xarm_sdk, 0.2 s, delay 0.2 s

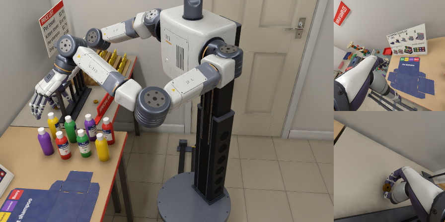R 508 -675 796, -6 -1 -100, 42 -91 -2, 18, tips 15 29 124, 25 63 126, 7 61 125, -10 40 63, -21 40 56. L 624 -21 1242, 0 0 -100, -100 0 0, 96, tips 15 12 123, 21 -106 124, 4 -106 125, -13 -107 122, -28 -104 102. Base. Camera 765 893 1855, -43 -66 -61, -83 56 -2
right.set_servo_cartesian([508.3, -675.1, 795.8, -179.0, 3.2, 24.7])
right.set_gripper_position(158)
right.move_thumb(14.7, 29.1, 124.1)
right.move_index(24.5, 62.9, 125.7)
right.move_middle(6.6, 61.0, 124.6)
right.move_ring(-9.6, 40.1, 62.6)
right.move_little(-20.8, 39.5, 56.2)
left.set_servo_cartesian([624.3, -21.0, 1242.1, 180.0, 0.0, -89.9])
left.set_gripper_position(850)
left.move_thumb(15.1, 12.0, 123.1)
left.move_index(21.1, -105.7, 124.2)
left.move_middle(4.0, -106.2, 125.3)
left.move_ring(-12.5, -106.9, 121.6)
left.move_little(-28.1, -104.4, 102.2)
base.move(0.0, 0.0, 0.0)

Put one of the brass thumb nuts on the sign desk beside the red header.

right.set_servo_cartesian([508.9, -675.1, 836.1, -178.9, 3.2, 24.8])
right.set_gripper_position(25)
right.move_thumb(17.7, 53.5, 115.1)
right.move_index(21.9, 48.1, 120.7)
right.move_middle(5.3, 49.0, 119.9)
right.move_ring(-9.6, 40.1, 59.0)
right.move_little(-20.7, 39.8, 53.0)
left.set_servo_cartesian([624.6, -21.1, 1242.0, 180.0, 0.0, -89.9])
base.move(-0.1, -0.1, 0.0)
